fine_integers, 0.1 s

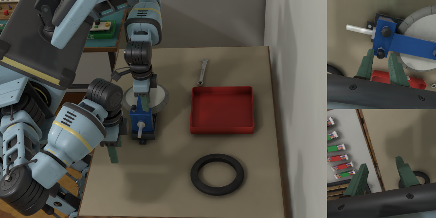R 357 -340 236, -1 0 -100, 0 100 0, 52. L 398 -32 143, 0 -1 -100, 0 100 -1, 28. Base. Camera 678 -1379 1322, -12 74 -66, 99 9 -9
35739,-33962,23575,-1,-31359,6,5230,39765,-3180,14277,48,31395,-81,2791,0,0,0

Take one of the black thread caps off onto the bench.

35698,-33999,23579,0,-31361,2,5230,39764,-3239,13684,59,31394,-54,2791,-1,-18,-2
